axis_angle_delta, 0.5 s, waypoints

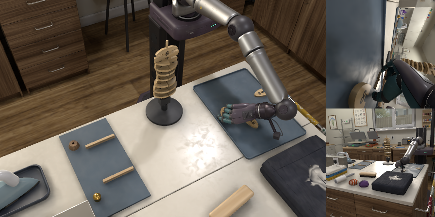R 567 -131 894, -81 7 -59, -9 -100 0, 42, tips 14 7 124, 14 86 125, 6 44 74, -10 40 66, -21 39 60. Base. Camera 1192 -832 1950, -56 35 -75, 52 85 1

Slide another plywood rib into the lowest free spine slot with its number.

position: 0.0 0.0 -0.3; rotation: 0.98 -0.14 0.14 0.2; gripper: 2.3; thumb: 0.1 0.7 0.0; index: 0.1 -0.5 0.0; middle: 0.0 0.0 0.0; ring: 0.0 0.0 0.0; little: 0.0 0.0 0.0
base: 0.0 0.0 0.0
